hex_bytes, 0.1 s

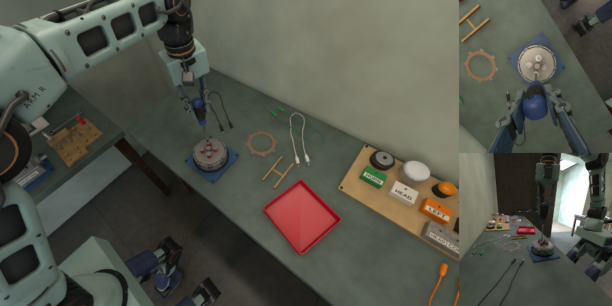R -130 436 434, -1 100 1, -87 0 -49, 32. Base. Camera 689, -7 84 53, 100 9 0

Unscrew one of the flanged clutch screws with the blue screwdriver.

800800800802814547FDD800800800
